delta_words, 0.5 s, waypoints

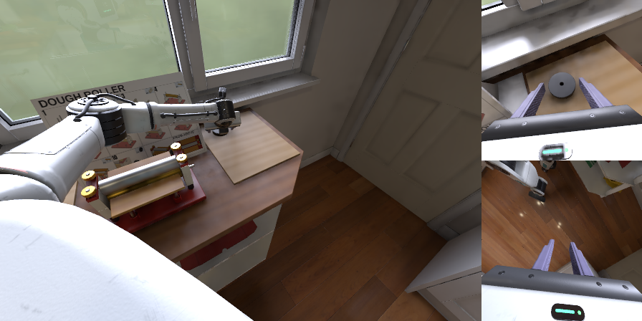R 440 300 0, 0 100 0, 28 0 96, 40. L -88 467 665, -15 71 69, 98 0 22, 88. Head 30 45. Camera 1362, 0 71 71, 100 0 0

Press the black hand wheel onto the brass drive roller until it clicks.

R right 0 L left 2 down 7 away 7 tipaway 0 close 40
